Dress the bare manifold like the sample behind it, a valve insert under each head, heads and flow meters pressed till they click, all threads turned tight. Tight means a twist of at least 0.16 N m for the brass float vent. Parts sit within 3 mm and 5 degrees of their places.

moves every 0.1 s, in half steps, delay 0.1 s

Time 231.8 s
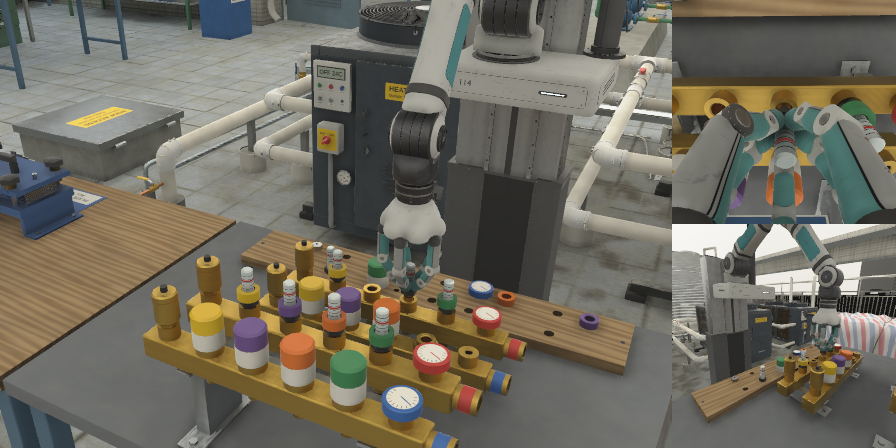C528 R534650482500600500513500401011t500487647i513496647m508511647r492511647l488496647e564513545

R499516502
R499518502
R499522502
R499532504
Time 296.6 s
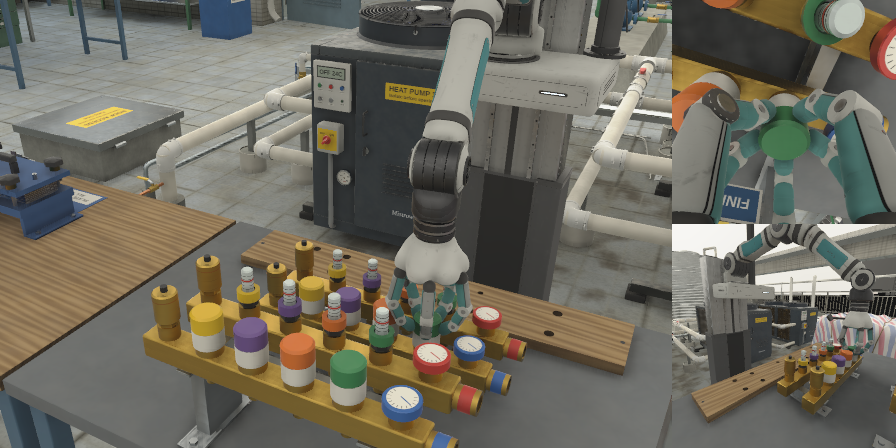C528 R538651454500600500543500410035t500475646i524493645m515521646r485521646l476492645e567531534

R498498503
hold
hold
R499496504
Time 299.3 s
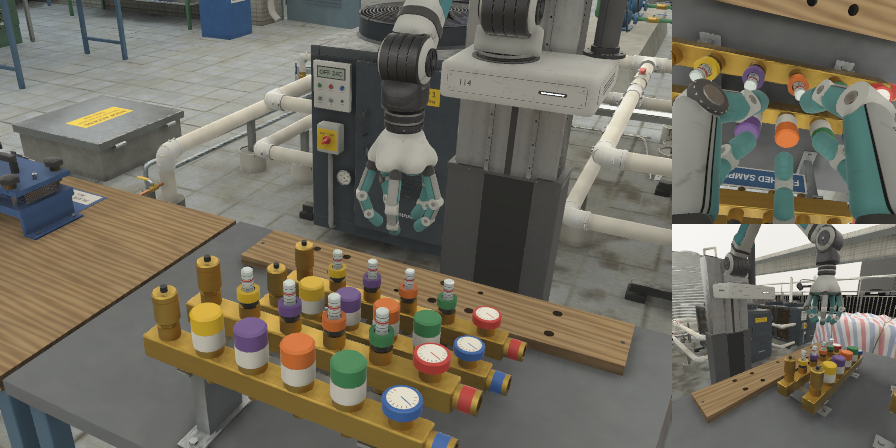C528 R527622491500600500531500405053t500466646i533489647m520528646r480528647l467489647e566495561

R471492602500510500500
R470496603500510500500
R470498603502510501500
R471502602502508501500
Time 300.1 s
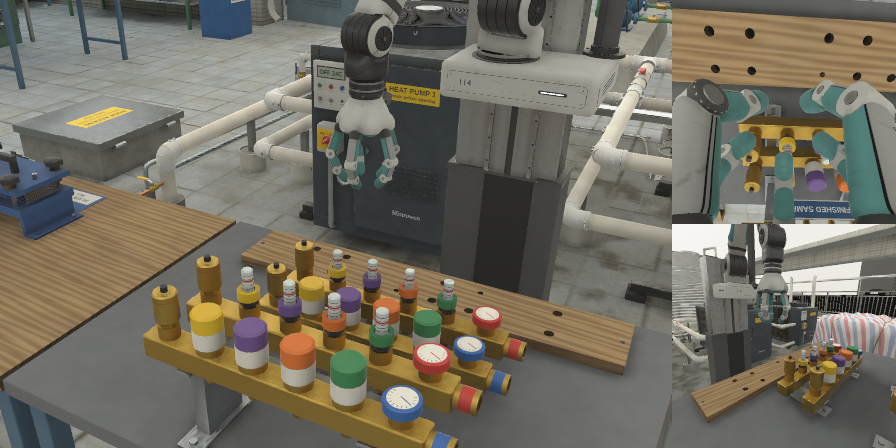C528 R515623534500600499517499401053t500466646i533489647m520528646r480528647l467489647e563484581

R483518566503508499500
R489518544
R495512521500502500500
hold
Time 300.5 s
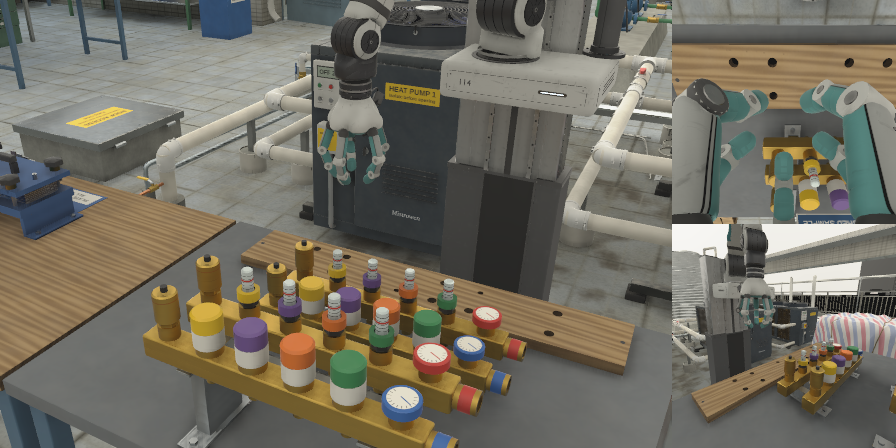C528 R512627544500600500513500401053t500466646i533489647m520528646r480528647l467489647e561484584

hold
hold
R501498503
hold
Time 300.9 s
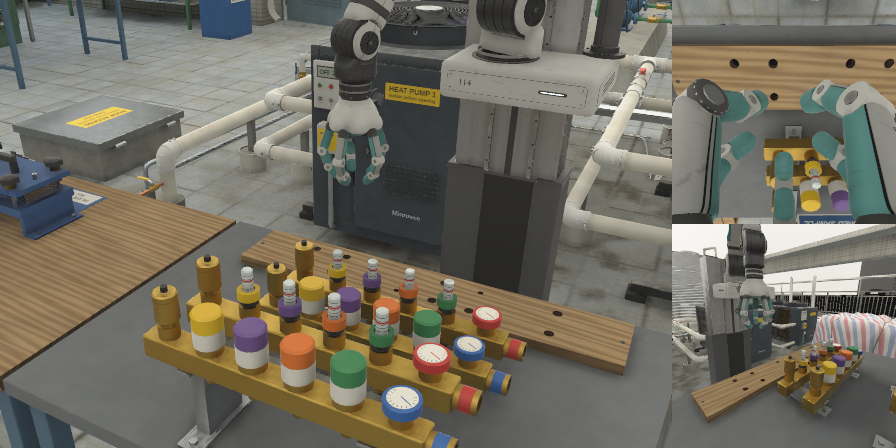C528 R512627543500600500513500401053t500466646i533489647m520528646r480528647l467489647e561484584

hold
hold
hold
hold
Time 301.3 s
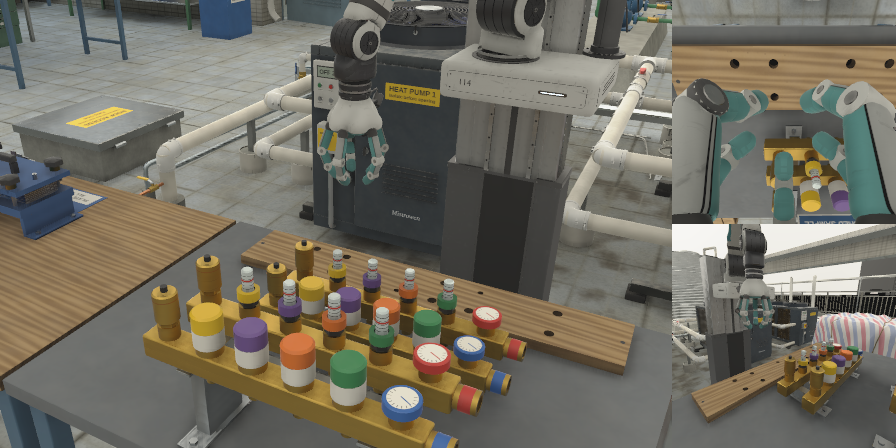C528 R512627544500600500513500401053t500466646i533489647m520528646r480528647l467489647e561484584

hold
hold
hold
hold
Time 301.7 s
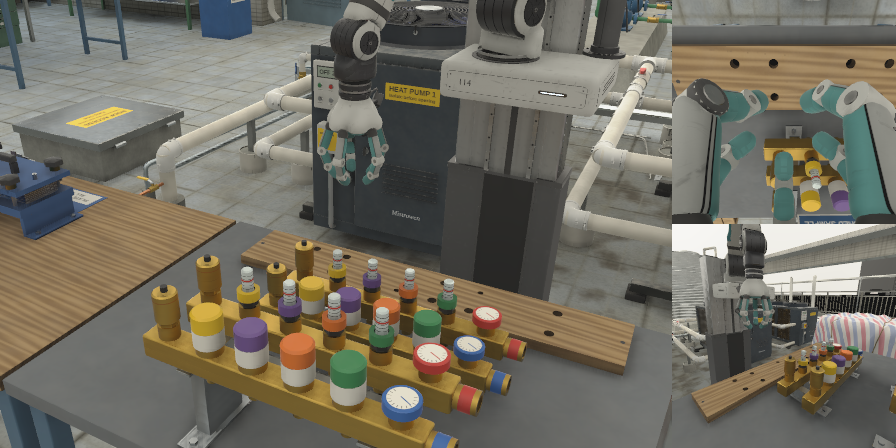C528 R512627544500600500513500401053t500466646i533489647m520528646r480528647l467489647e561484584

done
